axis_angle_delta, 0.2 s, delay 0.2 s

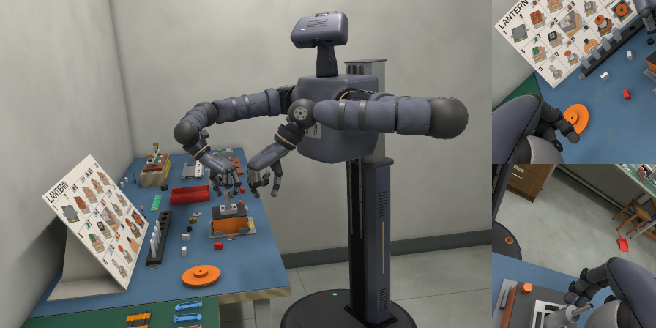R 461 32 122, 0 1 -100, -75 66 0, 28, tips 15 25 124, 24 68 125, 6 68 125, -10 40 66, -22 39 60. L 451 291 192, 1 0 -100, -91 42 -1, 15, tips 15 -26 125, 15 -68 125, 6 -43 74, -10 -40 66, -21 -39 60. Base. Camera 904 1241 555, -38 -89 -26, -91 41 -9

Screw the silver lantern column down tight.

right position: -0.1 0.1 0.0; rotation: -0.01 0.01 1.00 32.4; gripper: 2.8; thumb: 0.0 -0.1 0.0; index: 0.0 -0.1 0.0; ring: 0.0 0.0 0.0; little: 0.0 0.0 0.0
left position: -0.1 0.0 0.0; gripper: 1.4; thumb: 0.0 0.0 0.0; index: 0.0 0.1 0.0; middle: 0.0 0.0 0.0; ring: 0.0 0.0 -0.1; little: 0.0 0.0 0.0
base: 0.0 0.0 0.0
